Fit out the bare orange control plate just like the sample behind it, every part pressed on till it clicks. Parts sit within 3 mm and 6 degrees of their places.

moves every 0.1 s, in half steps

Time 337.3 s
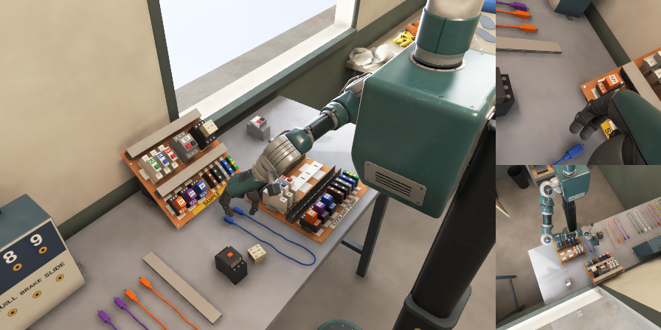C541 R493697432499600501400499501042t515518624i524575625m506576625r490541566l479539559e584638485

R413498408500446500500t500504500i500496500m500499500r500500499e390480474
R413498408499446502500t500501500i500499500m500498500r499500500e388474469
R413500408499446502500t500504500i500498500m500497500
R413502408500446500500t500501500i500501500m500499500
R417516409500448500500
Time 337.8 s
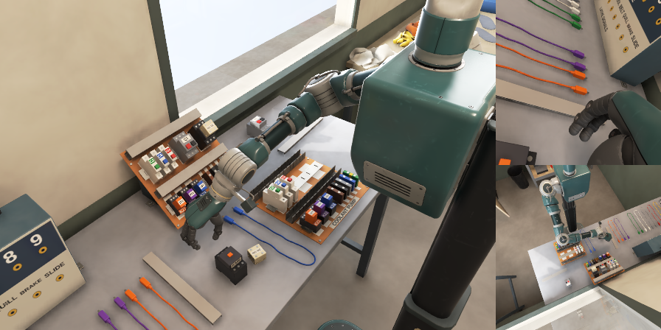C541 R470698408499600500411500453038t515520624i524573625m506574625r490540566l479539559e554631475

R421534416500450500500t500499500
R429550426499456502500e434516398
R439558438499464502500e463550383
R464552454499474502500e485550402
R483534474499486502500e494530437
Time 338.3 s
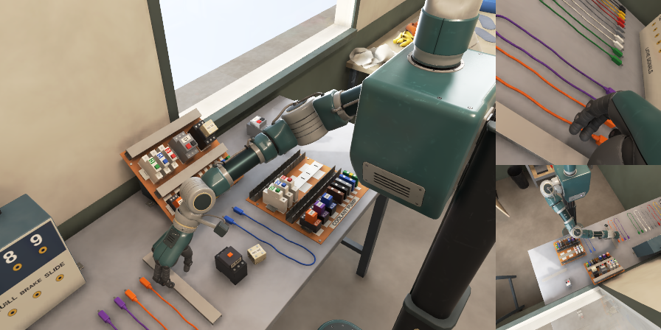C541 R454710392499600500431499427039t515520624i524573625m506574625r490540566l479539559e538634450

R497516492500494500500e500514471
hold
hold
hold
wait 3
R502500501
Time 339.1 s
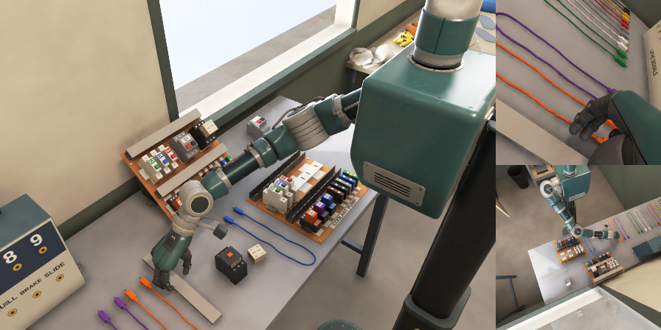C541 R454711391499600499432499426039t515520624i524573625m506574625r490540566l479539559e538636446

hold
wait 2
R503502499
R504508497
R504516497
R504522497501500503500
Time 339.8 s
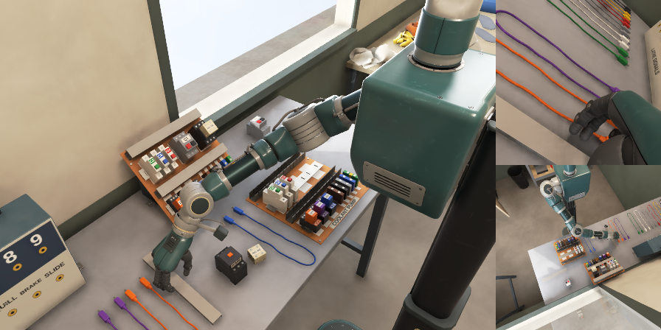C541 R455713391500600499432499426039t515520624i524573625m506574625r490540566l479539559e538637445

R504522497
R504520497
R503514499
hold
R502504501
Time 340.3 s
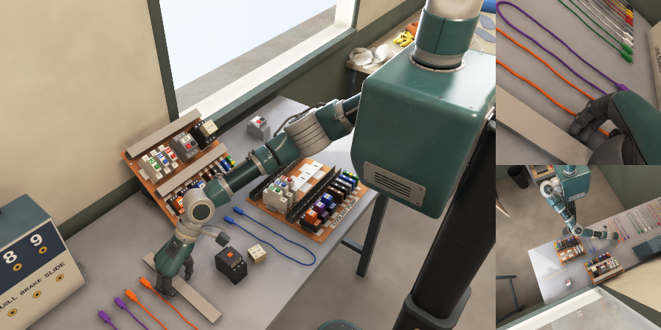C541 R455717391499600500432499426039t515519624i524573625m506574625r490540566l479539559e539638442

hold
Rt500501500
hold
Rt500503500i500497500m500497500
Rt500505500i500495500m500495500
R502506501i500495500m500495500
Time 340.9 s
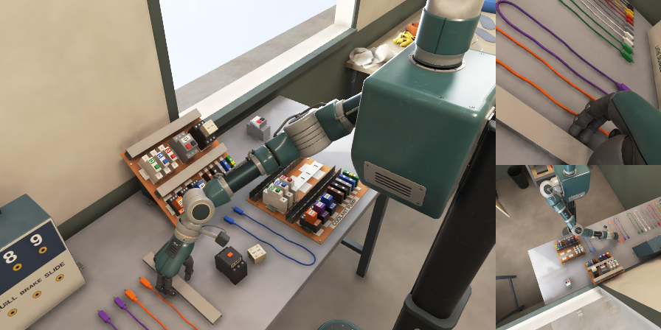C541 R455717391499600500432499426035t515520624i524570625m506571625r490540566l479539559e538638442

Ri500495500m500495500
Rt499505500i500495500m500495500
Rt499505500i500495500m500495500
Rt499506500i500494500m500495500
Rt499502500i500497500m500495500
R503504499t500505499m500499499
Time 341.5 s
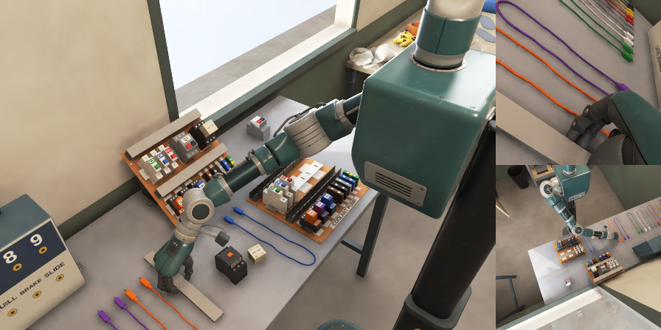C541 R455717391499600500432499426028t516520625i524563626m506564626r490540566l479539559e538638442

R503492499t500511498i499497499m500498499r500500498l500500499
R504474502500502500500t501517497i499494498m500496498r500500497l501500497
R512438508499506502500t501517496i499493497m500493497
R528412520499512502500t501517496i499490497m499491497r500500497
R553402538500522500500r500500497l501501498
